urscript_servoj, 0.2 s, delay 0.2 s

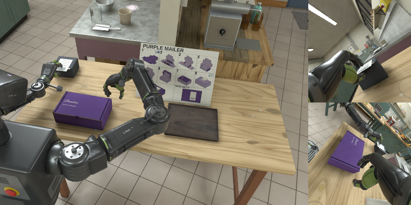R joints 88 46 -82 79 115 -72 -51, 537 -188 150, 0 -1 -100, 16 99 -1, 47, tips 15 16 124, 24 78 125, 6 78 125, -10 40 66, -21 39 59. L joints 48 27 -53 70 -43 -33 93, 742 205 83, 81 3 -59, -59 -1 -81, 21, tips 15 -29 125, 24 -65 125, 6 -65 125, -10 -40 66, -21 -39 60. Torso joints 362. Base. Camera -384 -509 1051, 71 10 -70, 18 -98 5
servoj([1.5403, 0.7968, -1.4306, 1.3734, 2.0036, -1.2549, -0.8849]) # right
rq_move(131) # right
set_thumb([0.015, 0.016, 0.124]) # right
set_index([0.024, 0.078, 0.125]) # right
set_middle([0.006, 0.078, 0.125]) # right
set_ring([-0.010, 0.040, 0.066]) # right
set_little([-0.021, 0.039, 0.059]) # right
servoj([0.8318, 0.4752, -0.9321, 1.2235, -0.7487, -0.5791, 1.6313]) # left
rq_move(200) # left
set_thumb([0.015, -0.029, 0.125]) # left
set_index([0.024, -0.065, 0.125]) # left
set_middle([0.006, -0.065, 0.125]) # left
set_ring([-0.010, -0.040, 0.066]) # left
set_little([-0.021, -0.039, 0.060]) # left
set_torso([0.362])
set_base([0.000, 0.000, 0.0000])

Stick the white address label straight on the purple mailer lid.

servoj([1.5402, 0.7961, -1.4306, 1.3720, 2.0038, -1.2554, -0.8853]) # right
rq_move(132) # right
set_middle([0.007, 0.078, 0.125]) # right
set_ring([-0.010, 0.040, 0.067]) # right
set_little([-0.021, 0.040, 0.059]) # right
servoj([0.8334, 0.4752, -0.9311, 1.2232, -0.7454, -0.5791, 1.6291]) # left
rq_move(228) # left
set_thumb([0.015, -0.035, 0.125]) # left
set_index([0.024, -0.060, 0.125]) # left
set_middle([0.006, -0.060, 0.125]) # left
set_ring([-0.010, -0.040, 0.067]) # left
set_base([0.000, 0.000, 0.0002])
